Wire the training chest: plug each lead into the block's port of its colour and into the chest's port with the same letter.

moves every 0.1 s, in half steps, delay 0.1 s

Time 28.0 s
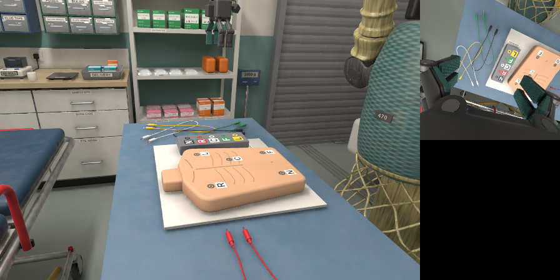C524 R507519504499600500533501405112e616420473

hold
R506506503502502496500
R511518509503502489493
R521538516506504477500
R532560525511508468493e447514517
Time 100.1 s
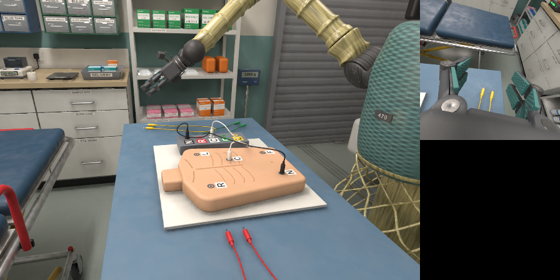C524 R439563521422562498498501600085e567456573

hold
R500498497500500500500
hold
hold
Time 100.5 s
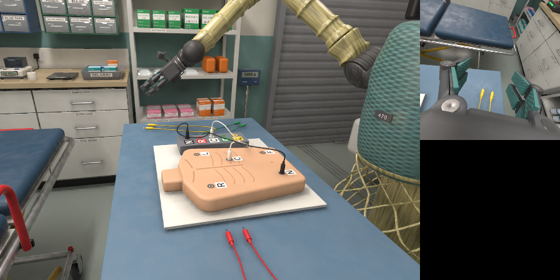C524 R439563520422562498498501600085e567456572

R507510499501500504496
R513524499501500510483
R520544500500502517500
R524564499499504525483
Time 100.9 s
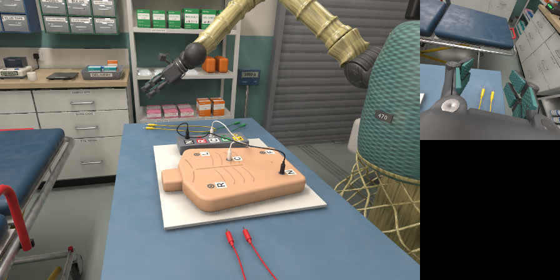C524 R441567520419558499499500600068e566465581

R530578499501504533500e472622574
R533586499501504535486e466622554
R526582498499504531500e465610533
R513576499499502525500e464586509
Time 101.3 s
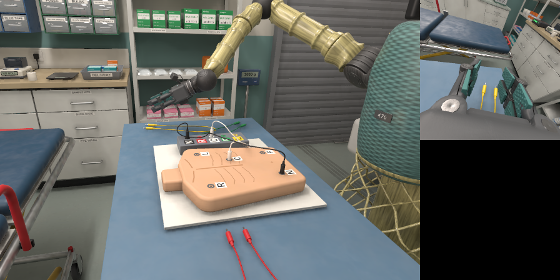C524 R447584520408539502502499600042e559489593

R499564501501502516500
R490546501501500507500
R492528500500500503500
R496516501499500501497
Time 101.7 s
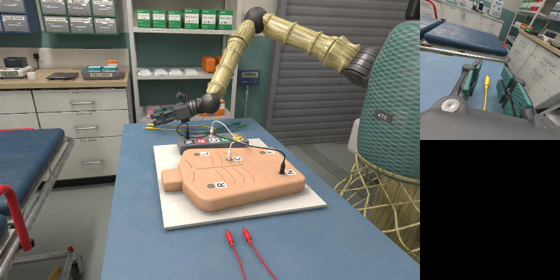C524 R446596521404529504503499600042e553499591

R497508500
hold
hold
hold
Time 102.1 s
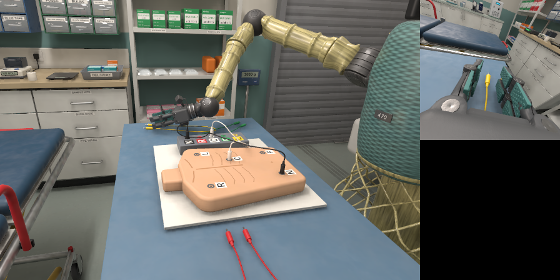C524 R446598521404529503504500600039e553500591

hold
R500500500500500500487
R497502500
R494504500500498500500
R492506500
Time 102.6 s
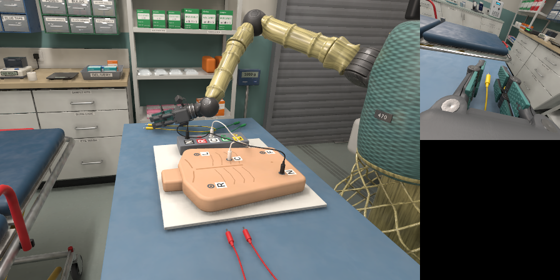C524 R445598521404529503503500600026e553500591

R490508501
R492508500
R494506500
R493504501500498500500
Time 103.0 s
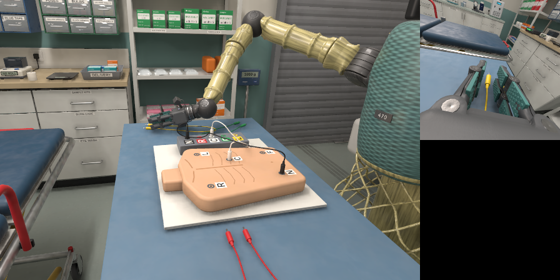C524 R443600521404529502503500600026e551501590

R493504501
R496504501
R497504500
R496504501
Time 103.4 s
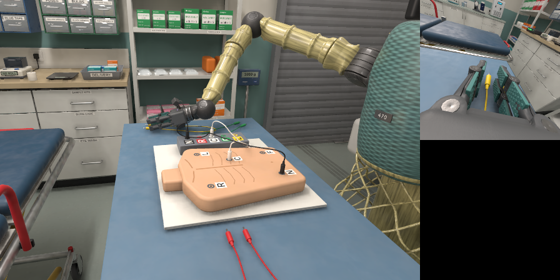C524 R442601522404529502502500600026e551502590

R493506501
R493506501
R501500499
hold
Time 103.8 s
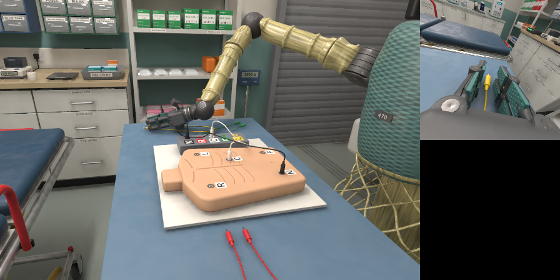C524 R441602522404529502502500600026e551502589

hold
hold
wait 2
R503498500
hold
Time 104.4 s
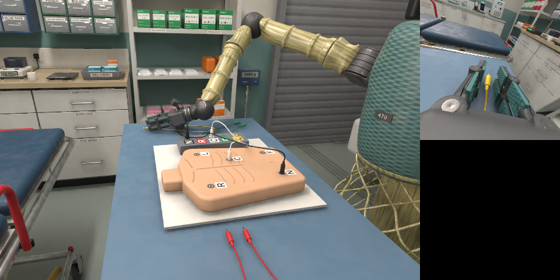C524 R441602522404529502502500600026e551502589

R504498499
R504500499
hold
hold
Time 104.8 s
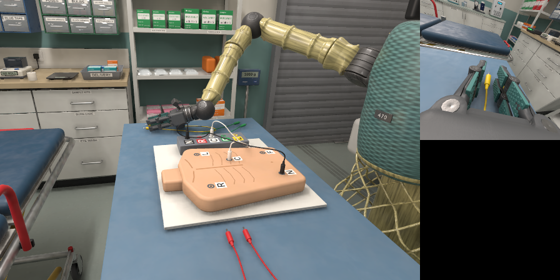C524 R441602522404529502502500600026e551502590

R500500500500500500474
hold
hold
R500500497
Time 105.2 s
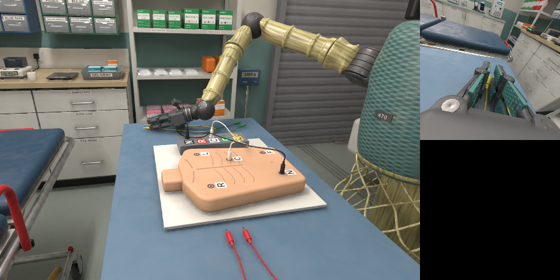C524 R441602522404529502502500600011e551503590

hold
hold
hold
R501490499
R501480499501502499500
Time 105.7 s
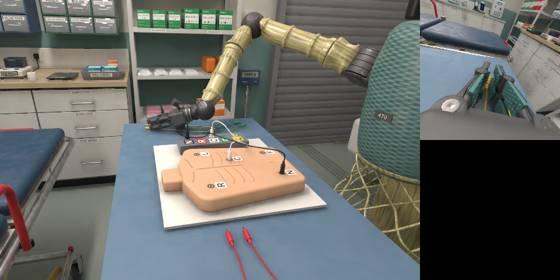C524 R441602522404529502502500600011e551502590

R504460499502504496500
R510442493500506492500
R521424488498512483500
R530416482498520474500e523402469
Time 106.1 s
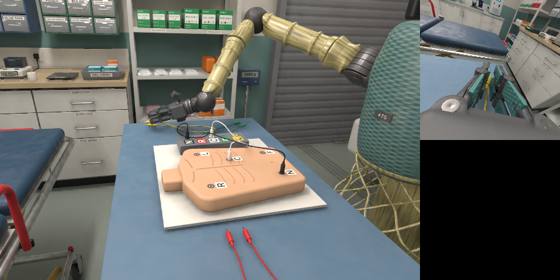C524 R444590521407535506507500600011e555493590

R539418480496526467500
R543424475495530463500e522398451
R546428475492532460500e522436476
R550428474490532457500e517478503
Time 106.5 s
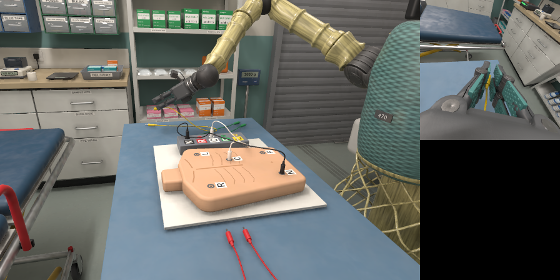C524 R453573516422558522527500596011e560474583

R559434471485534456500e514482503
R571446465481536454500e513462482
R584458455477536456500e511456471
R593472450475538457500e506472480
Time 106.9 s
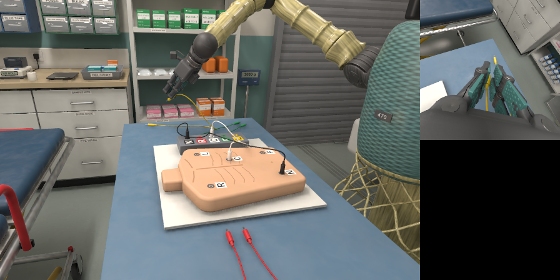C524 R468562509451583528551501586011e563468581

R597484451473538457500
R600494451468538458500
R600494448465538461500
R602494447464536465500
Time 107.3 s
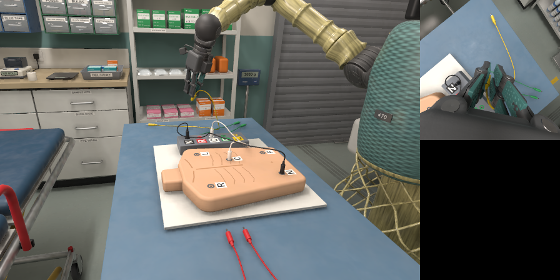C524 R489559498484597516573500568011e565468583

R600494448461536468500
R599496450458536471500
R593504452461534474500
R581516458466528480500
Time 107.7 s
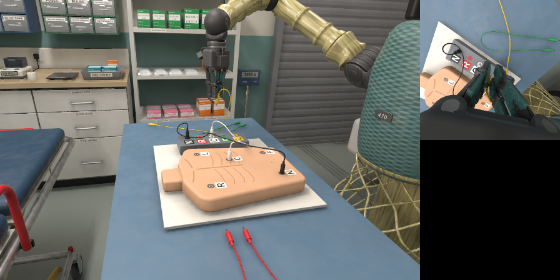C524 R510559488505599489588501547011e569474594

R567532463475520485500
R551552473483512491500
R537564481490508496500
R527564485
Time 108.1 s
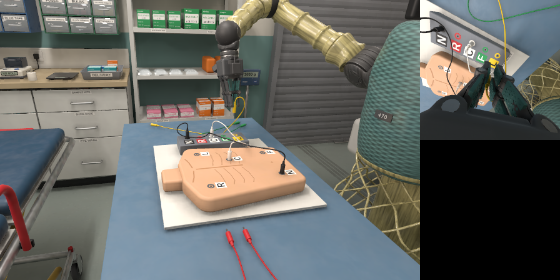C524 R522569482510596475593500537011e569481599

R520554489e485518495
R513536493
R507518496
R504508499
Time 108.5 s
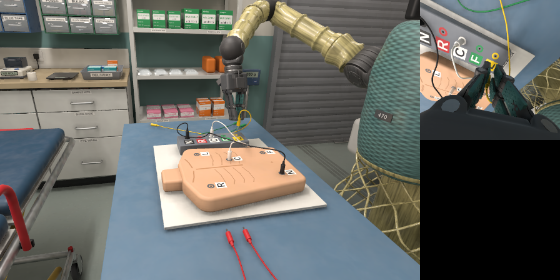C524 R525577480510596475593500537011e567483598

hold
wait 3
R500502500
R500504503
R498506507
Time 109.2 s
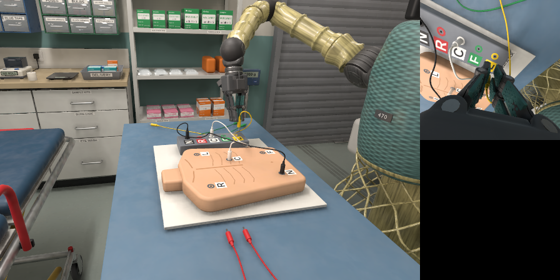C524 R525578480510596475593500537011e567483598

R498506507
R498506507
R498506507
R498506507
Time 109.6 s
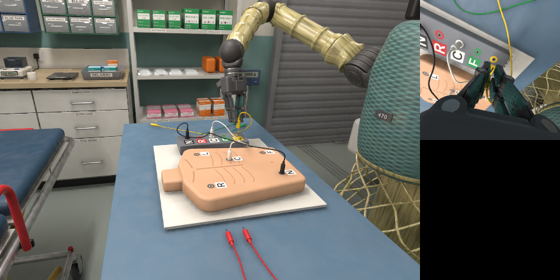C524 R524580482510596475593500537011e567485600

R500506508
R500506508
R498504507
R497506508
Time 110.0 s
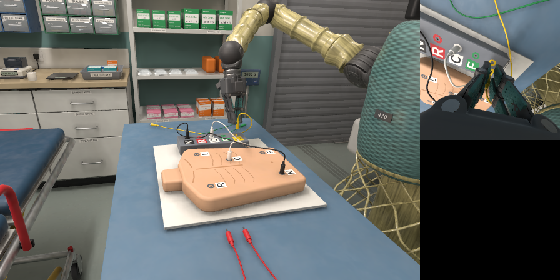C524 R524581484510596475593500537011e568486601

R497506508
R498506507
R498506507
R498506507
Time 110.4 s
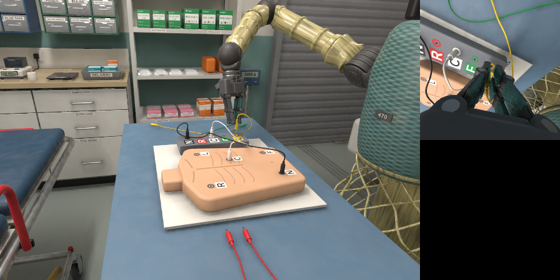C524 R523583486510596475593500537011e568487602

R498508507
R500508506
R500508503
R500510500
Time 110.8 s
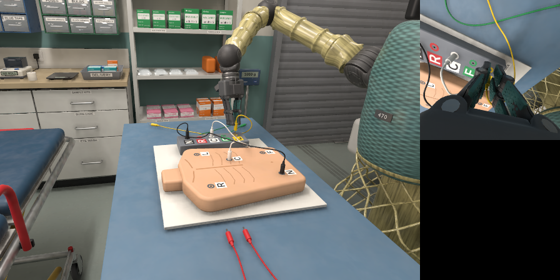C524 R523584487510596475593500537011e568488603

R501510499
R501510499
R500510500
R500510500
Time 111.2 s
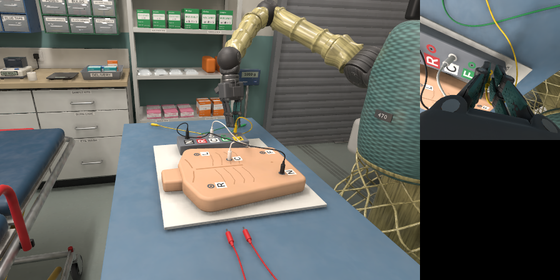C524 R523587487510596475593500537011e568489603

R500506500501500501500
hold
hold
hold
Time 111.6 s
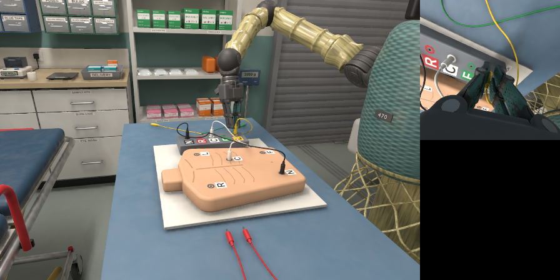C524 R523587487510596475593500537011e568489603

hold
R500504500
R500508500
R500512500
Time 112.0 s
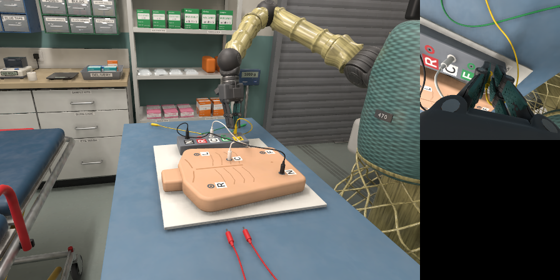C524 R523588487510596475593500537011e568489603

R500514500
R500516500
R500520500
R500522500
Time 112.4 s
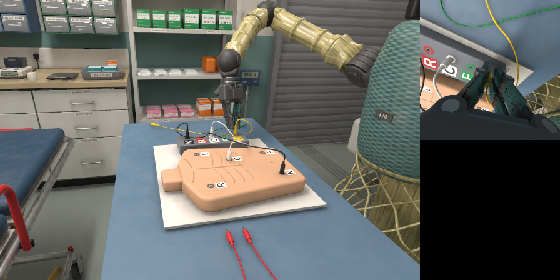C524 R523588488510596474593500537011e567490603

R500522500
R500520500
hold
hold
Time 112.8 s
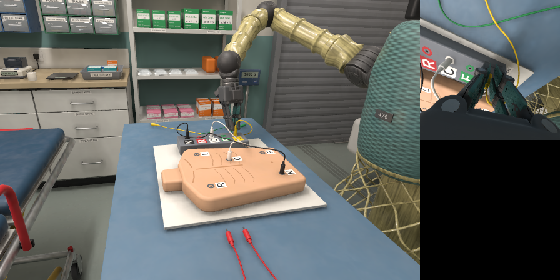C524 R523589488510596473593500537011e567490603

R501510499
R501500499
R501496499
hold
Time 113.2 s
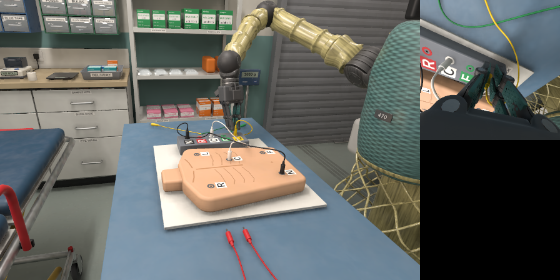C524 R523589488510596475593500537011e567489602

hold
R501498499
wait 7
R501498499500500500517
hold
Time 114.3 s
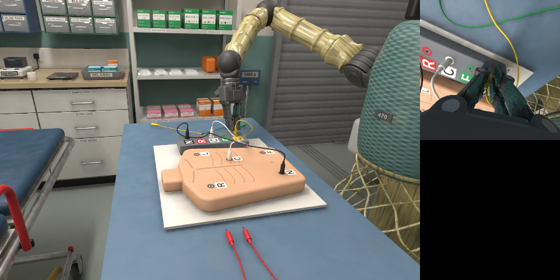C524 R523589488510596475593500537011e567489602

hold
hold
R500498500
R500490503
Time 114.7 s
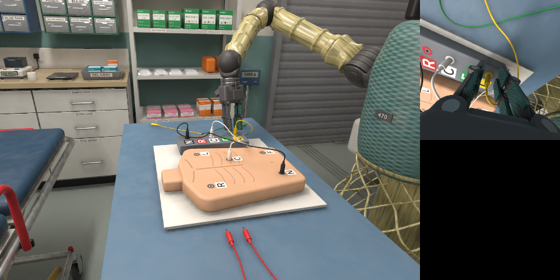C524 R523589488510596475593500537028e567489602

R498476507
R495458515
R495444524504504502500
R498432535514510503500
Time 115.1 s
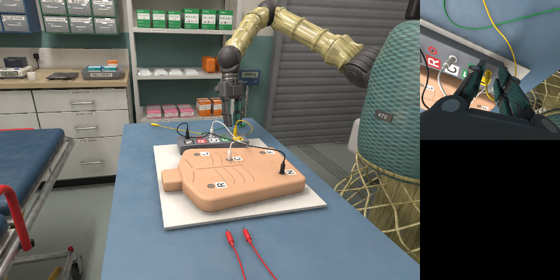C524 R522582490509596475593500536028e572487606

R502424548524516508500
R507422560534524509500
R513426568542530509503
R513436571548534507500e532422472
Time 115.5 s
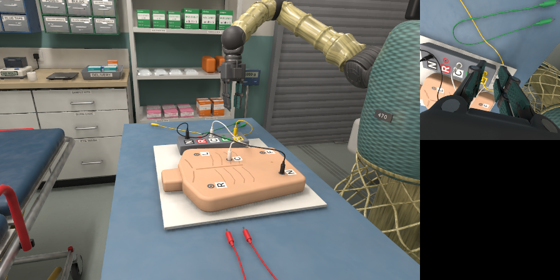C524 R523566502502600493597500522028e581475606

R514450570548538504511
R514468567548542501500
R514484564545542498512
R514500561543544495500
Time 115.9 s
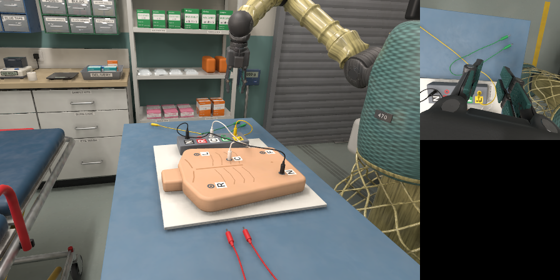C524 R526557517502596526600500493042e584461597

R514510558540546492512
R510512548534540489500e476472449
R510510540529534489500e479468443
R511510537526532489512e490438412
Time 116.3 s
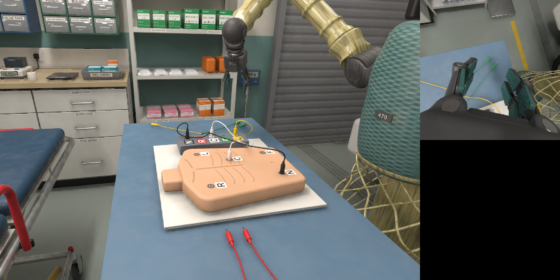C524 R529559528519586547593499463062e581453586

R513510540526534486500e491420378
R513508543527536485509e486432370
R512510544526536484500e476456382
R509512541522534482503e469482407
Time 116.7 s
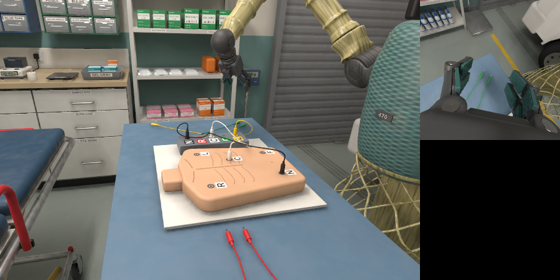C524 R532561538541573555580500440082e578439561

R508508531517526486500e472496436
R507504519511516492500e481502463
R505500511506508494500e489500474
R503500506503504497500e493496473
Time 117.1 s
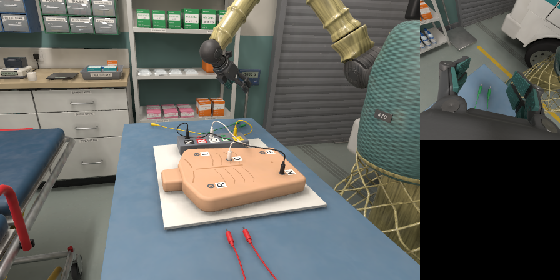C524 R533563544557563553568500427086e574439551

R500500500e498492469
Re501490469
hold
R500500500500500500500
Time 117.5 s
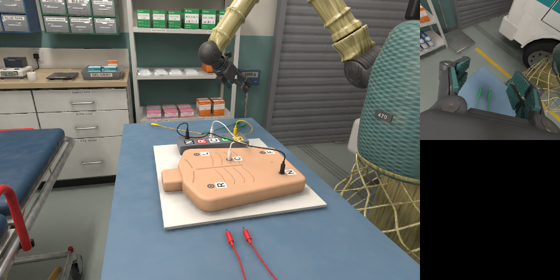C524 R533563544558562553568500426086e574437545

hold
R500500500
R501498499500500500495
R500504497501500499500e491500479
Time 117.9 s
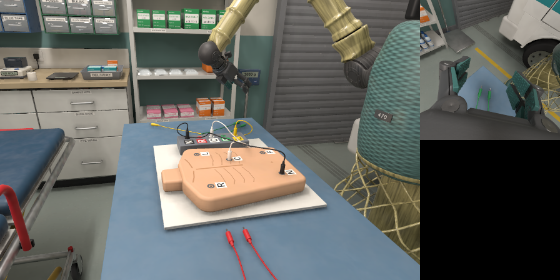C524 R533563544558562553568500426086e574437545

R494516497504500496483e477508456
R486534491510500490500e451524420
R480554488514502483481e427548392
R475572485519502479500
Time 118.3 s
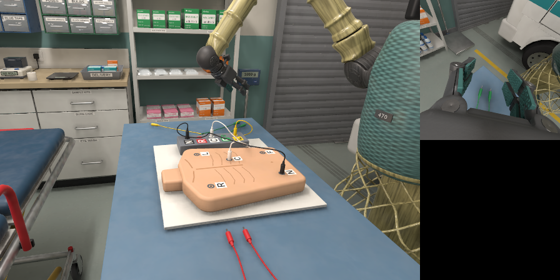C524 R531568543561555556567500426065e564442529

R472584485522502476500
R478586491520502478491
R487580495516502482500
R499568499510502487500
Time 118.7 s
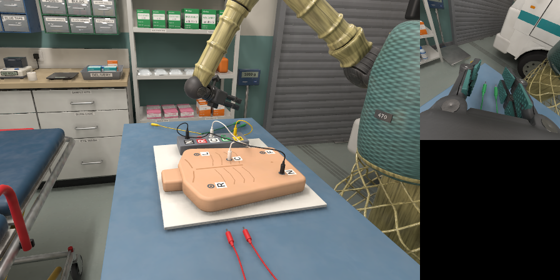C524 R526586541571535562566500425042e545464515

R508552503506500494500e468552492
R513536507503500497500
R511520506
R507510502
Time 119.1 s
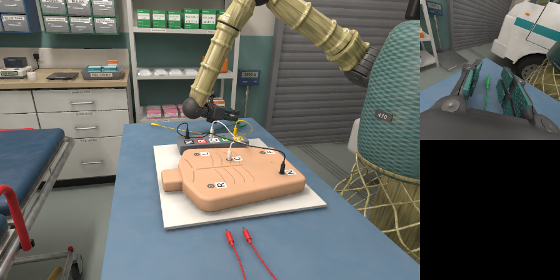C524 R527597542573529562565500424042e540473514

hold
hold
R500500500
hold
hold
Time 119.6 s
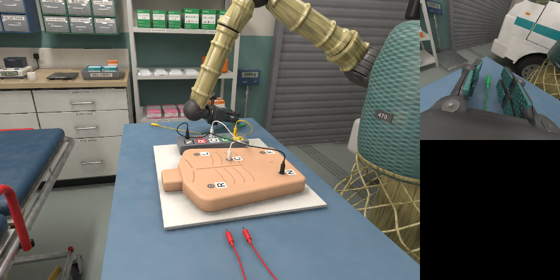C524 R528598542573529562565500424042e539473514

hold
R503502500500500500485
R504506502
R507508502
R507508502
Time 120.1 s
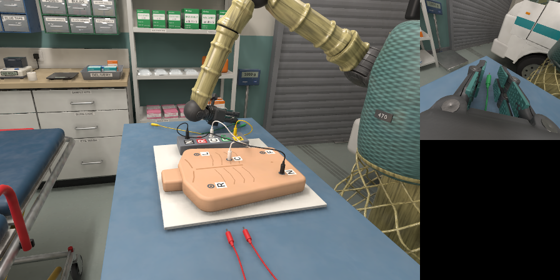C524 R528599542573529562565500424027e539474514

R507506502
R508506503
R507506504
R507508504
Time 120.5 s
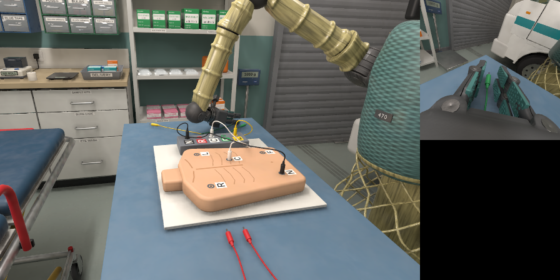C524 R530600543573529562565500424027e539474514

R507508504
R508506503
R508506503
R500500500
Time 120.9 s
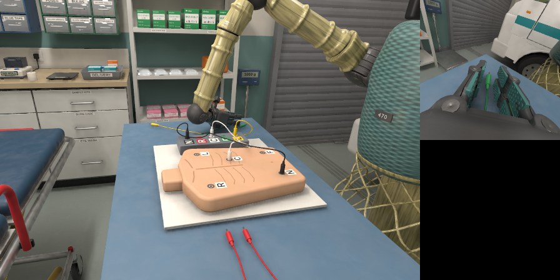C524 R531602544572529563565500424027e538475514

hold
hold
hold
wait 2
R501500499500500500474
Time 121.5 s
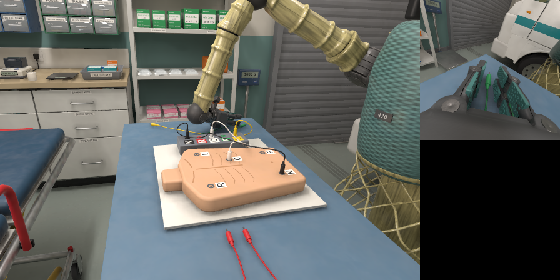C524 R531602544573529562565500424027e538475514

hold
hold
hold
hold
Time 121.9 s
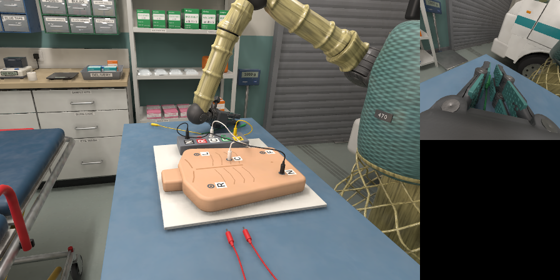C524 R531602543572529563565500424011e538475514

hold
R500488500
R500476500499500501500
R499458496497496506500
R495442491494494508500
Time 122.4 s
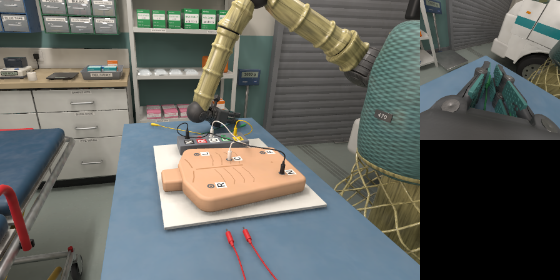C524 R531598544572530563566500425011e541470514

R486428483487488515500
R478422477477480522500e573400530
R471422470468474528500e588392548
R465424464461470532500
